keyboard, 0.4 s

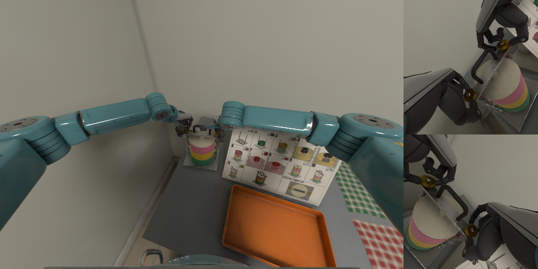R 76 438 416, 0 100 0, 2 0 100, 17, tips 11 25 107, 24 69 108, 6 45 72. L -75 440 442, 0 100 0, -49 0 -87, 13, tips 17 -28 106, 17 -66 108, 6 -45 63. Base. Head 0 46. Camera 629, 0 72 69, 100 0 0

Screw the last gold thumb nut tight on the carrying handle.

R> x14 thumb 1 9 -1 index -1 -9 -1 L> x13
